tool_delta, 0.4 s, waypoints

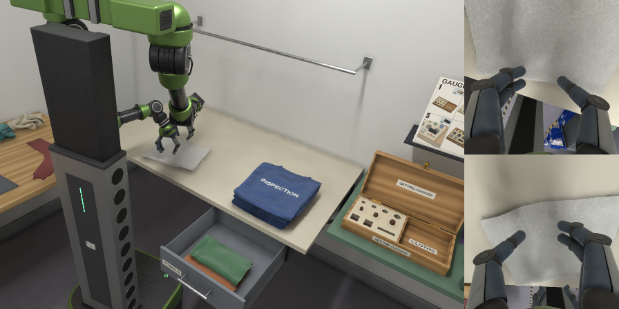R -193 988 1728, 0 100 1, 91 0 -42, 50, tips 0 -35 145, 12 33 147, -12 33 147. L -252 987 1557, 0 100 -1, 97 -1 -26, 50, tips 0 34 145, 12 -33 146, -12 -33 146. Base. Camera 1854, 4 53 84, 100 -8 0

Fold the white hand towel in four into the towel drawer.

R495502543500500492501t500501500i500500500m500500500 L496500543500500507501t500500500i500500500m500500500
